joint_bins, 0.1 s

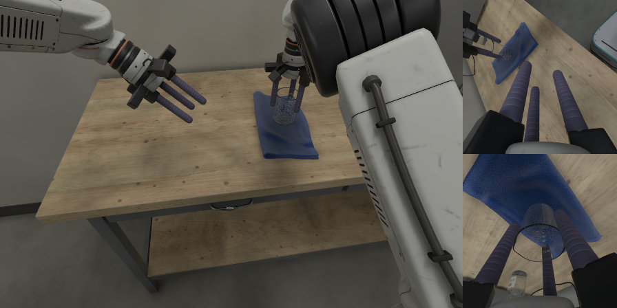R joints 131 -13 -26 66 55 -86 12, 733 -274 86, -1 0 -100, 8 100 0, 69. L joints 146 17 26 90 39 -70 75, 613 6 177, -10 -70 -71, -81 47 -35, 44. Torso joints 646. Camera 137 -12 506, 69 -10 -72, -15 -99 0

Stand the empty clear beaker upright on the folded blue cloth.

128 128 128 128 128 128 128 139 128 128 128 128 128 128 128 97 128
